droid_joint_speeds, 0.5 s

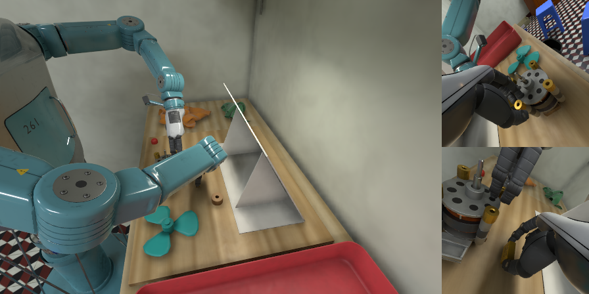R joints 75 22 -89 67 107 -50 -39, 513 -38 43, -19 6 -98, 27 96 0, 16, tips 14 25 123, 24 68 125, 6 44 71. L joints 100 29 -114 98 108 -33 -29, 452 31 112, 0 0 -100, -8 100 0, 23, tips 15 -28 124, 24 -66 125, 7 -66 125. Torso joints 315. Base. Camera 482 -548 547, 16 79 -60, 98 -20 1

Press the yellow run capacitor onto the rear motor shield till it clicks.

[0.18, 0.27, -0.11, 0.53, -0.30, 0.20, 0.76, 0.98, 0.008, 0.002, 0.000, 0.000, -0.002, -0.002, 0.000, 0.000, -0.009, 0.00, 0.00, 0.00, 0.00, 0.00, 0.00, 0.00, 0.76, 0.000, 0.000, 0.000, 0.000, 0.000, 0.000, 0.000, 0.000, 0.000, 0.000, 0.000, 0.000, 0.000]
